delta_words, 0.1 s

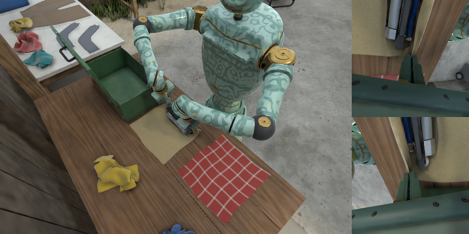R -52 789 684, 24 95 20, -74 31 -59, 2. L 71 791 526, 26 95 20, 73 -33 60, 2. Base. Camera 863, -2 81 59, 100 2 0

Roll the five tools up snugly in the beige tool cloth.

R left 14 down 3 near 12 tipaway 2 tipright 3 close 2 L left 13 down 4 near 11 tipaway 2 tipright 3 close 2 B500500500
